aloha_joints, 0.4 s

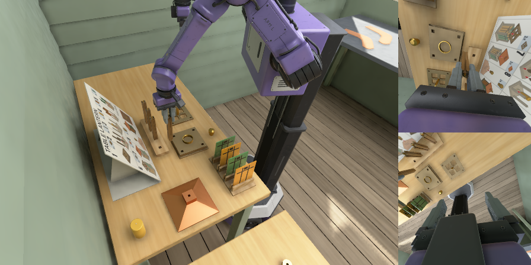R joints 148 43 53 120 99 95 -149, 395 -154 390, 0 0 -100, 0 -100 0, 94. L joints 142 -12 10 108 15 -37 -49, 471 144 189, 1 0 -100, 93 36 1, 17. Torso joints 824. Base. Camera 428 821 806, -8 -69 -72, -100 9 2
[2.475, -0.205, 0.167, 1.883, 0.264, -0.650, -0.854, 0.18, 2.578, 0.759, 0.926, 2.095, 1.730, 1.661, -2.605, 1.00, 0.824, 0.000, 0.000, 0.000]

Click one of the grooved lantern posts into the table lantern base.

[2.671, -0.196, 0.279, 2.270, 0.233, -0.429, -0.875, 0.00, 2.578, 0.760, 0.926, 2.096, 1.730, 1.661, -2.604, 1.00, 0.824, 0.000, 0.000, 0.000]
